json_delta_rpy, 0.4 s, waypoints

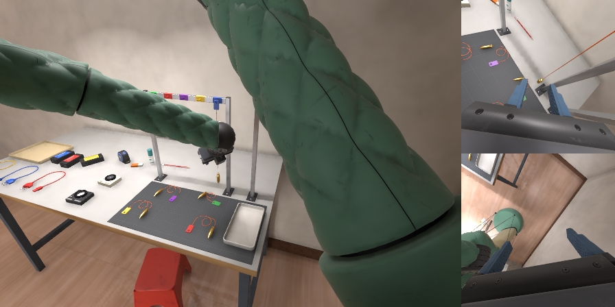R 219 -622 586, 0 0 -100, 0 -100 0, 110. L 805 -304 221, 68 -14 -72, -1 -98 18, 42. Camera 144 -46 627, 79 -40 -48, -45 -89 0

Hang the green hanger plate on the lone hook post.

{"right": {"position": {"x": 0.4, "y": 0.6, "z": 0.5}, "rotation": {"roll": -0.1, "pitch": 0.0, "yaw": 0.0}}, "left": {"position": {"x": -6.7, "y": -7.0, "z": -88.2}, "rotation": {"roll": 1.0, "pitch": 21.0, "yaw": 14.5}}}
